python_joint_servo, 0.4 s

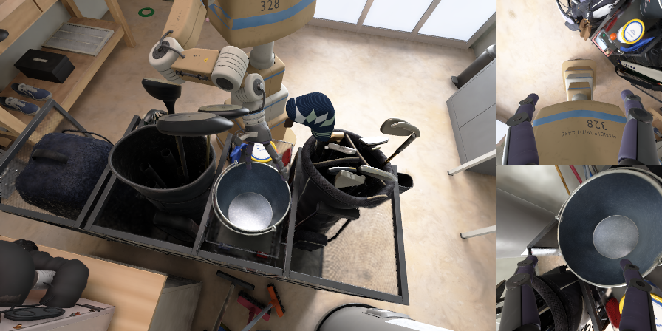R joints 71 49 -53 90 -77 -42 -80, 573 -401 1014, 64 -14 -75, -76 -26 -60, 126, tips 0 -74 146, 0 74 147. L joints 168 -13 -128 77 -21 84 -57, 284 -10 1276, 0 0 -100, 0 -100 0, 126, tips 0 75 146, 0 -74 147. Torso joints 529. Camera 771 -607 1612, -36 26 -90, 54 84 3
right.servo_j([1.237, 0.851, -0.933, 1.569, -1.352, -0.740, -1.393])
right.gripper.move(0.126)
right.move_thumb(0.000, -0.074, 0.146)
right.move_index(0.000, 0.074, 0.147)
left.servo_j([2.936, -0.234, -2.228, 1.346, -0.365, 1.469, -1.000])
left.gripper.move(0.126)
left.move_thumb(0.000, 0.075, 0.146)
left.move_index(0.000, -0.074, 0.147)
torso.move(0.529)

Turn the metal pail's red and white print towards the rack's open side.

right.servo_j([1.224, 0.818, -1.039, 1.431, -1.194, -0.799, -1.703])
